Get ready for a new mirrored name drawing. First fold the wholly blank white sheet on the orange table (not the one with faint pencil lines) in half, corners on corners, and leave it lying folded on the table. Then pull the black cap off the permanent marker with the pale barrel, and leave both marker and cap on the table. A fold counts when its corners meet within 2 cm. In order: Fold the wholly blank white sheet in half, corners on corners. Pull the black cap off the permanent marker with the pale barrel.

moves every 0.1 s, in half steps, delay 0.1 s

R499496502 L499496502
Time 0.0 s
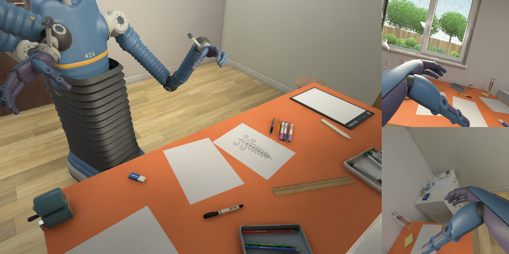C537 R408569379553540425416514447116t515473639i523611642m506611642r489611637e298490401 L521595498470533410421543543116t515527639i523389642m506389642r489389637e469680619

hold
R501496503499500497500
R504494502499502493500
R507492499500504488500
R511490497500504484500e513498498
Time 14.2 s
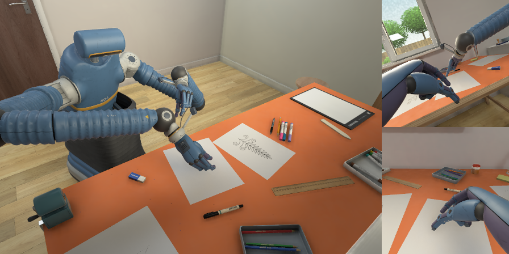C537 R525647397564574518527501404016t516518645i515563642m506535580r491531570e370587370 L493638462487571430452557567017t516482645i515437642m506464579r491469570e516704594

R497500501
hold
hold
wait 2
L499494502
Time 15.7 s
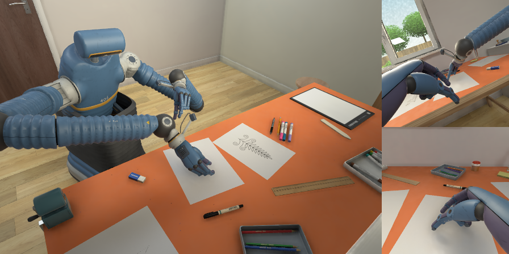C537 R525653396565574517526500403016t516518645i515563642m506535580r491531570e371590369 L490641461490568427455562564018t516483645i515436642m506464580r491468571e513708594

R495510509500498500500 L474540493483500489500
R489504519500496500500i500499500 L474540493483502489500
R483504532502492501500t498506500i500494498m501499499r500500499 L476540494483502489500
R479504543501488503500t499511501i501488497m501500496r500500496 L476538494485500490500
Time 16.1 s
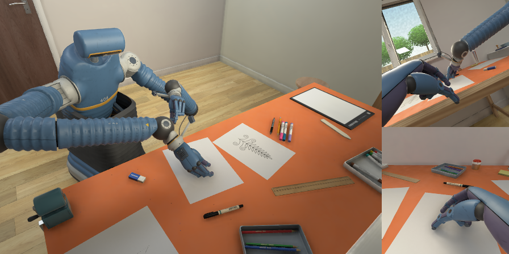C537 R524656398565574518527499404015t517520645i515564642m506535580r491531570e370591368 L485649458495560420460572557018t516483645i515436642m506464580r491468571e503721598

R475502550501486503500t498512500i501488496e491508495 L478532495487500491500
R472502551500488500500t497506500i501493499m500500496r500500496e489512494 L482526495488500493500e458538518
R473502549500488500500t495487499i499510503m500499502r500500503 L488518498491500495500
R475500546500486500500t493481499m500498504r500500504 L491508500495500497500
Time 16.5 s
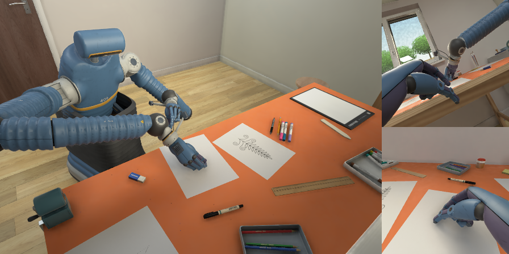C537 R518656407563574523535500406000t520535645i516552638m507536577r491531566e367591367 L481656457499552415466580549018t516483645i515436642m506464580r491468571e493731601

R480500537499488502500t493480498 L496502500
R486502526t493487498
R493504517502496501500t494492498m500500501
R497504510502498501500
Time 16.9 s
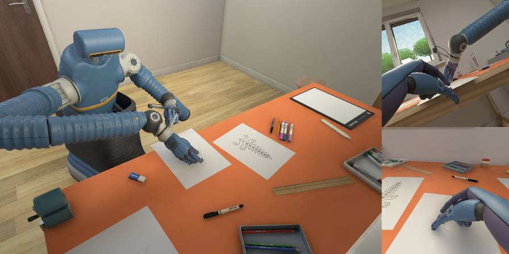C537 R514656414561574527541499409016t517518644i515564642m506534580r491531570e364591367 L480658456500550413467582547018t516483645i515436642m506464580r491468571e490733602

Rt494495498i499499500
Rt494496498i499498500
R500502504
R498490504t493497498 L501498498
R497480501t494497498i500497500 L503498495
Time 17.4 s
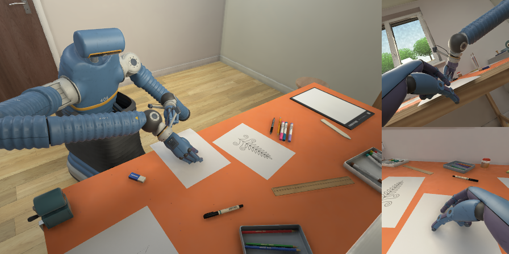C537 R514656415561574528542500409017t515517644i515564642m506534580r491531570e364590367 L480658456500550413467582547018t516483645i515436642m506464580r491468571e490733602

R491478484t495498499i500499500 L505496491498500499500
R480484462t500501500 L507496488
R467492432500498500500t501501500 L508498482500498500500
R459494409500496500500t501502500e428530481 L510498478
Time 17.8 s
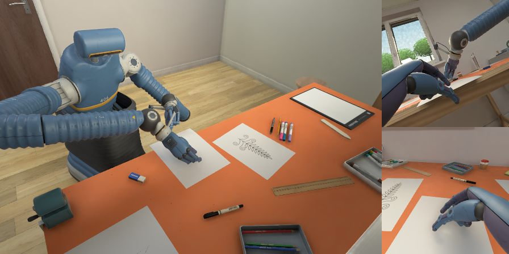C537 R512653411561574528542500409015t514518644i515563643m506534579r491531570e360590366 L482658454500550413467582547018t516483645i515436642m506464580r491468571e491733600

R457494401e426532482 L511498476500498500500
R459498409500498500500e436526488 L513500477
R472500439e461520492 L512498482500498500500
R484510466 L509500487500498500500i500501500
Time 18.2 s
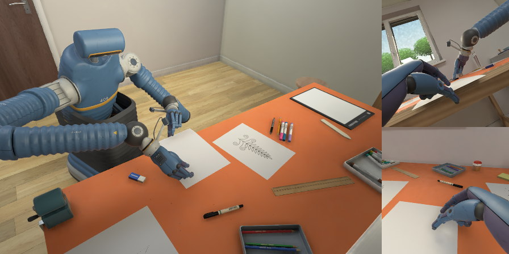C537 R503652391560574530544500410014t516520644i515563642m506534580r491531570e343595363 L484658449501550413466582547018t516483645i515436642m506464580r491468571e491733596

R495516488 L508498490t499495500i500504500
R498518499 L504496493
Li500505500
R498506504 Lt499496500i500505500
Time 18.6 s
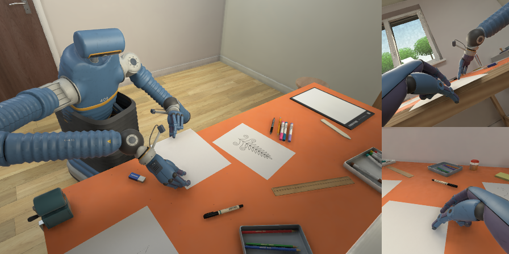C537 R502656386560574530544500410013t516520644i515563642m506534580r491531570e341598362 L486659446502550413466582547014t516481645i515439642m506464580r491468571e491733593

Rt498500500 Lt499496500
Lt499496500i500505500
Rt497500500i499500500 Lt498496500i499505500
L500496500t498496500i499505500
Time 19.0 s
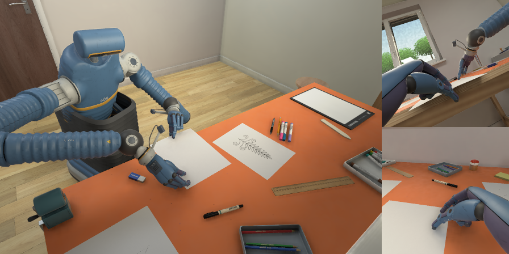C537 R502656386561574530544500410013t517520645i515563642m506534580r491531570e340598362 L486659446502550413466582547009t516478645i516444642m506464580r491468571e491733593

Rt496500500 Li500505500
Lt499496500i500506500
Li500506500
Rt495500499 Li500506499
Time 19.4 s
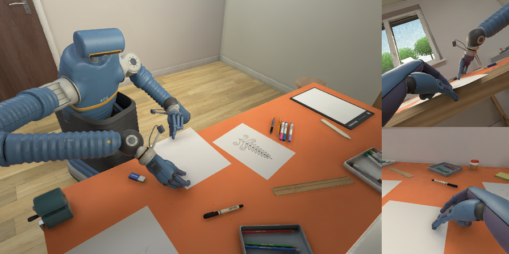C537 R502656386561574530544500410013t516520645i515563642m506534580r491531570e340598362 L486659446502550413466582547004t516476645i515451643m506464580r491468571e491733593

Li500506499
Lt499497499
Li500504500
Ri499500500 Lt498496499
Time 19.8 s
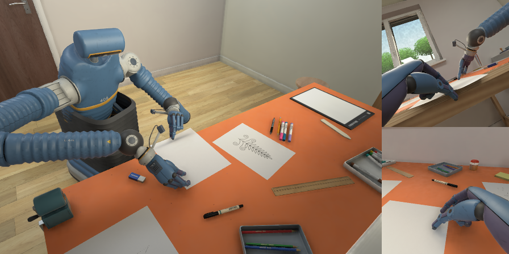C537 R502656386561574530544500410013t516520644i515563642m506534580r491531570e341598362 L486659446502550413466582547000t516475645i515457642m506464580r491468571e491733593

Rt495499499 Lt498495500
R499506502499498502500t494499499 L499484502504500505500
L500470500511500509500t499495499
L503452495520500513500
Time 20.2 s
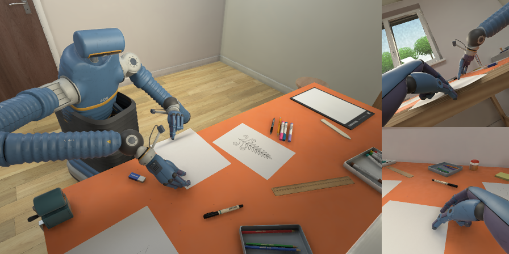C537 R502656386560574530545500411013t516520644i515563642m506534580r491531570e340598362 L486657446501552415464580548000t516473644i515457643m506464580r491468571e494731590

Ri499500501 L509440489526502519500
L514432478530502521500t499497500i501506498
Rt493499500 L521434470532500520500t499489500i502513494m500501498r500500497
L527438463532500520500t500482499i504519490m500500496r500500496
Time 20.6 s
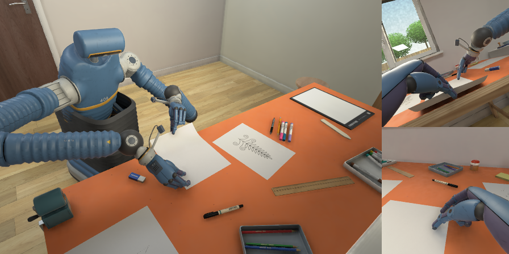C537 R502656386560574530545500411013t515520644i515563642m506534580r491531570e340598362 L487647443493565424456566561000t516472644i515456643m506464580r491468571e505718579

L533444457530500521500t500478499i504520489
Ri499501500 L537450450530500521500t500479498m501500496r500499496
Rt493499499 L540456444531498522500m501500496r500499496
L544462440532498520500
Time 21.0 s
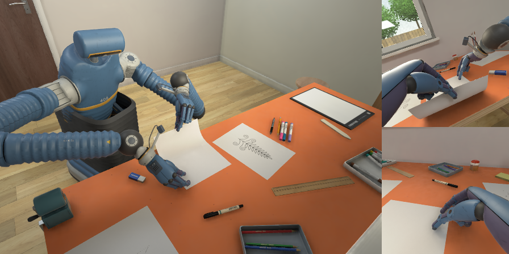C537 R502656386560574530545500411013t515520645i515563642m506534580r491531570e340598362 L495636433479579443446539574000t516471645i515458643m506464578r491468565e517693557

L545470438531500519500r500499497e513418432
L545476436530500521500m500500496r500499497e506424435
Rt493499499 L546486434530500521500r500499497e509416446
R498506504 L545498436530500521500r500499497e518404464
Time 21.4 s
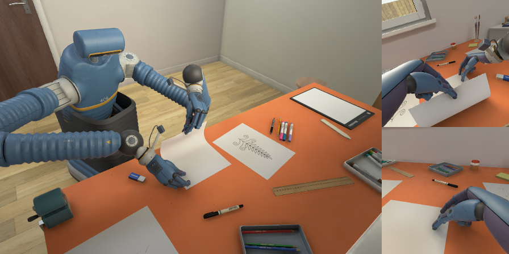C537 R502656386560574530545500411013t515520645i515563642m506534580r491531570e340597362 L503631422467586460442515580000t516471644i515458643m506464577r491467562e519679546

L543502442528498520500m501500496e517400473
L538510452529498518500r500498498e503424465
Ri500501501 L531518460531498519500e489448453
L526524466530500521500m500500496e489448457
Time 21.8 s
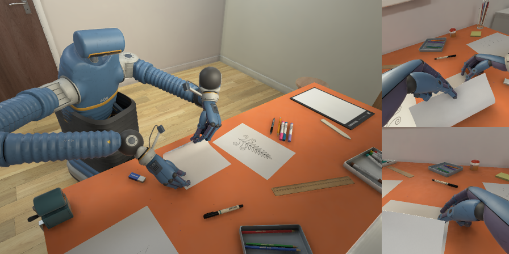C537 R502656386560574530545500411013t515520644i515563642m506534580r491531570e340597362 L512633410453586480442487580000t516471644i515458643m506463575r491465559e522659538

L524522470530500521500e487442461
L525520471530498521500e483440456
L521524470529498518500m500500496e478446453
L516520479522500514500e479462459
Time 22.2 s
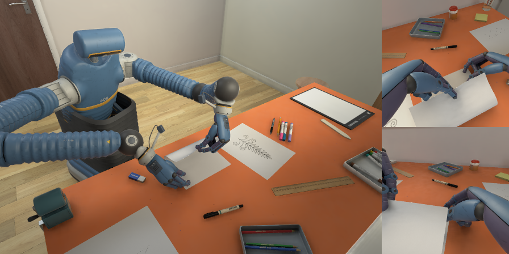C537 R501656386560574530545500411013t515520644i515563643m506534580r491531570e340597362 L516638403439579499446460574000t516471644i516458643m506463574r491464558e520647529

Ri499502500 L511510488513500509500
L507504495507500504500m501500496
hold
hold
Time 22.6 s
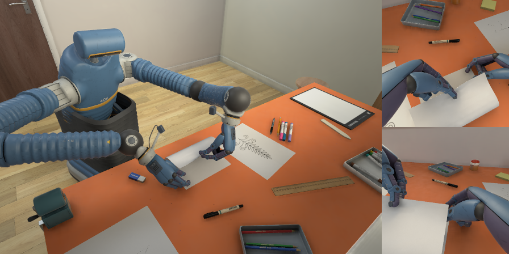C537 R501656386560574530545500411013t515520644i515563642m506534580r491531570e340598362 L519641400432573508451446568000t516471644i516458643m506463573r491464558e517640523

Lm500500496
hold
Rt493498499 L502502496502500501500
L505506491504500505500
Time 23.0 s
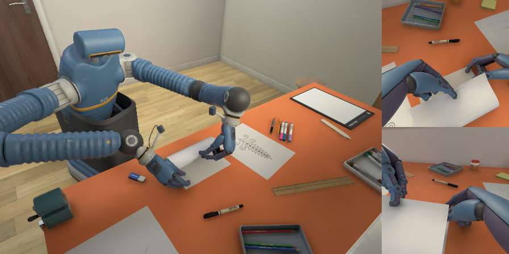C537 R501656386560574530545500411013t515520644i515563642m506534580r491531570e340598362 L519641400433573508450447568000t516471644i516458643m506463571r491464558e517640523

L511514483508500507500m500500496
R499504502 L517518477511500506500
R499492502i499501500 L517522473512502507500
R497480501 L515522476511502509500e457466445
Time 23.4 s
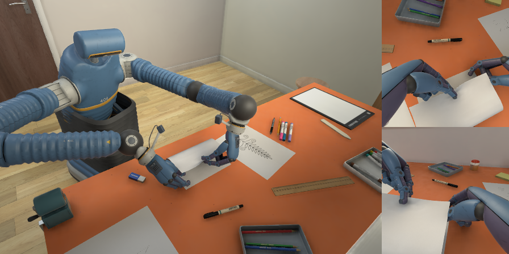C537 R501655386560574530545500411014t514520644i515564642m506534580r491531570e340597362 L522646395428568514454439564000t516471644i516458643m506462570r491464558e511636514

R483474493500502500500t494498499i500499500 L511522483508500507500e467468457
R465472485t500499500 L510518490505500503500m501500497e469476465
R448462483500502500500t501500500 L504520493505500503500e470486467
R446450486500504500500t501500500 L503522495505500503500e472490473
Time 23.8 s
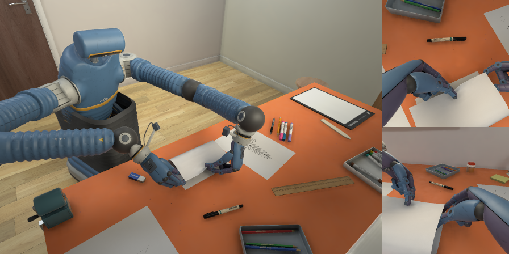C537 R496651383560574530544500410014t514520644i515564642m506534580r491531570e335596362 L524650392426565518457434561000t516471644i516458643m507462569r491464558e507632509

R460444503 L504514497e479490477
R480452516 L502508501502500501500e479492479
R494472515t499500500 L501506503
hold
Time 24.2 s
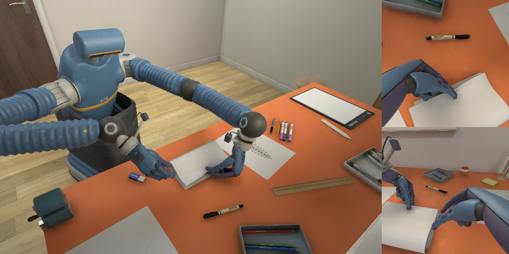C537 R489641383561574529543500410014t516520644i515564642m506534580r491531570e326595363 L525653391425563519458432560000t516471644i516458643m507462569r491464558e505630506

hold
hold
R498496504
hold
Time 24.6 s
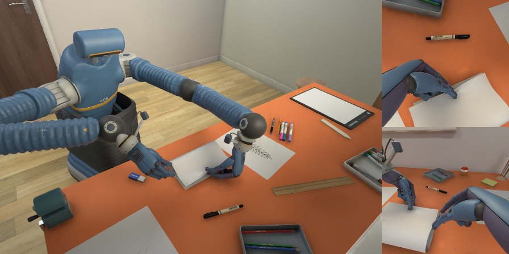C537 R489641383561574529543500410014t516520645i515564642m506534580r491531570e326595363 L525654391425563520458432560000t516471644i516458643m507462569r491464558e504630506

R500496504t499500499m500500501 L498498504
R502498505
hold
Rt499498499
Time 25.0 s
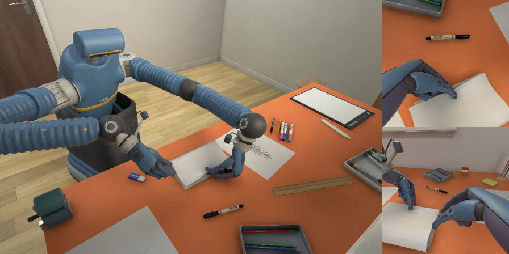C537 R489641384561574529543500410012t516522644i515564642m506534580r491531570e326595363 L525654391425563520458432560000t516471644i516458643m507462569r491464558e504630506

Rm500500501
hold
R503496511m500500502
R510494524 L498496504
R521494546
R533494568
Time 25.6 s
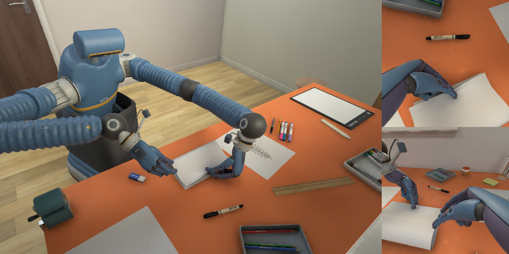C537 R491640389561574529543500410012t516522644i515564642m506534581r491531570e330593364 L525654391425563520458432560000t516471644i516458643m507462569r491464558e504630506

R541494582e573480504
R544492590e579478507
R541496587e578480508 L498498504
R536502579
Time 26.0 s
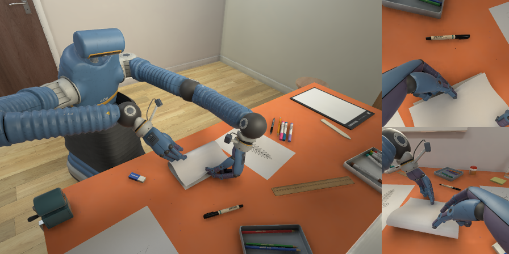C537 R500640407561574529543500410012t516522644i515564642m506534581r491531570e345586366 L525654391425563520458431560000t516471644i516458643m507462569r491464558e504630506

R526516565t499497498
R515532547
R505544532
R500546521
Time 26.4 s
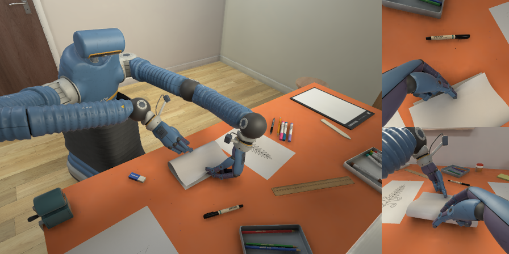C537 R504647417561574529543500410010t517524644i515564642m506535581r491531570e354586367 L525654391425563520458431560000t516471644i516458643m507462569r491464558e504630506

R497538514m500500501
R497526510t499495499
R496520507
R495520509
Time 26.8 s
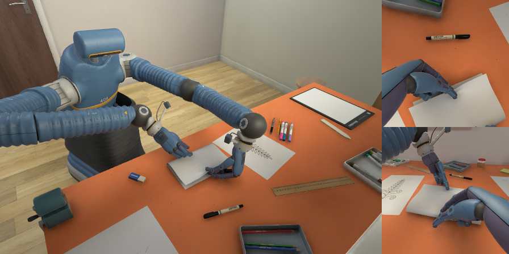C537 R503653419561574529543500410010t517524644i515564642m506535581r491531570e356588366 L525654391425563520458432560000t516471644i516458643m507462569r491464558e504630506

R496510507
R498486504t498497500m501500500
R505472507i500499500
R514466512
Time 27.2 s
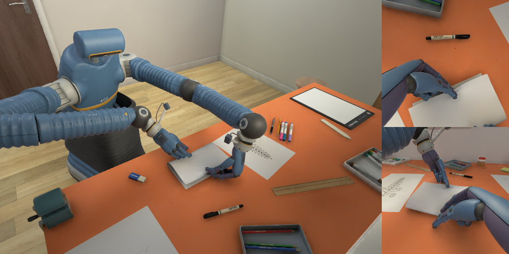C537 R503654420561574529543500410012t517522644i515564642m506534581r491531570e357589366 L525654391425563520458431560000t516471644i516458643m507462569r491464558e504630506

R534470526e544492511
R561474543
R571488553 L500496504t500482499i503517491m500501498r500501501
R564504549e587506520 L500492504t499490500i501505495m500501502r500503505
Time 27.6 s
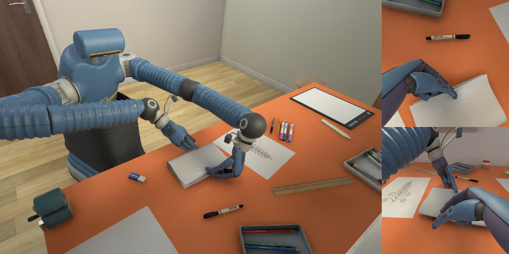C537 R512649427560574529543500410013t517521645i515563642m506534581r491531570e365585370 L525654391425563520458431560000t516471644i516458643m507462569r491464558e504630506

R542516535e564540501 L498488504t499499500i500491498m500504506r500504508e487486491
R517524519e536554488 L496488503t498503500i499486499m500502505r500502507e489482491
R502522508e517540489 L498486504t498505500i500487500m500501504r500501507e490484490
R498522504e513526493 L496488503r500501505e488490489
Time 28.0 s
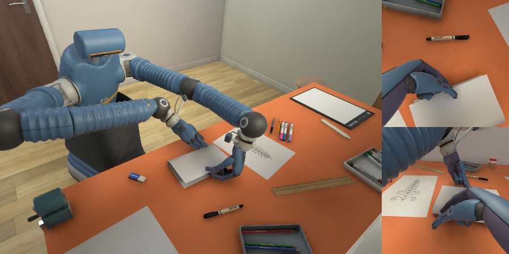C537 R520654433560574529543500410013t517521645i515563642m506534581r491531570e378590371 L525652391425563520458431560003t516473645i515444642m506465573r491468567e504626506

R499510502e508516498 L498490504i500498500m500500503e486492488
R501486503e504502500 L500492504i500501500e485490485
R496472500e497496501 L500492504
R488468493e486496497 Lm500500503
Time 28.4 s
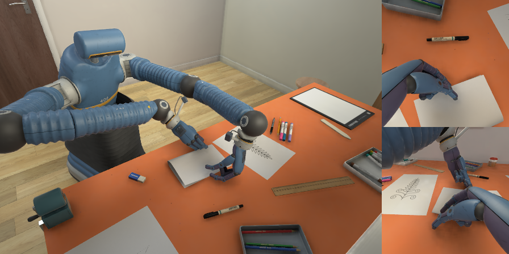C537 R520654433561574529543500410013t517521645i515563642m506534581r491531570e378590371 L525651391425563520458431560006t516474645i515442642m506465574r491469570e505625506

R469474481e465500490
R447480464e438512480
R427484451
R416484445
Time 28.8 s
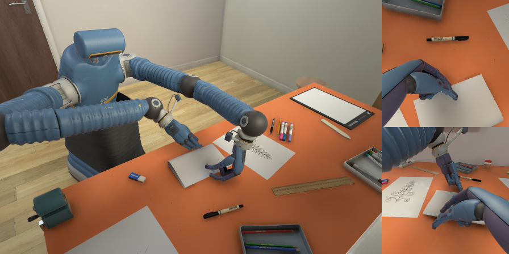C537 R511650427561574529543500409013t517521645i515563642m506534581r491531570e369589369 L525651391425563520458431560006t516474645i515442642m506465574r491469570e504624506

R413488443 L497494505m501500503
R415492444t498499499e392518484
R425502450 Lt499500499m500500503
R441512463m500500501 Lm500500504
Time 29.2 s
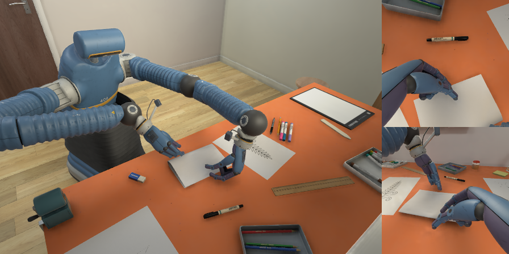C537 R492648412561574529543500410012t517522644i515563642m507534581r491531570e341593363 L525651391425563520458431560006t517474645i515442642m506465575r491469570e505624506

R461522479
R482524495t498497499 L500496504m500500504
R495524504
R500522504 Lm500500504
